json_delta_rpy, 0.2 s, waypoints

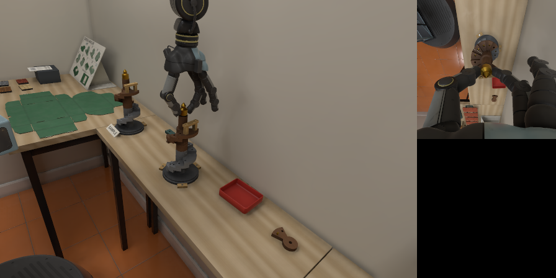R 534 -334 247, 0 0 -100, 95 -32 0, 20, tips 0 -24 176, 30 94 176, 0 20 178, -30 94 176. Camera -22 -760 550, 74 44 -50, 55 -83 9

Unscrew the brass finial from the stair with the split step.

{"arm": {"position": {"x": 1.0, "y": 2.0, "z": 0.9}, "rotation": {"roll": 0.0, "pitch": 0.0, "yaw": 22.5}, "grip": 0.03, "thumb": {"thumb_x": 0.0, "thumb_y": 10.5, "thumb_z": -3.4}, "index": {"index_x": 0.0, "index_y": 0.1, "index_z": 0.6}, "middle": {"middle_x": 0.0, "middle_y": -16.9, "middle_z": -6.1}, "ring": {"ring_x": 0.0, "ring_y": 0.1, "ring_z": 0.6}}}
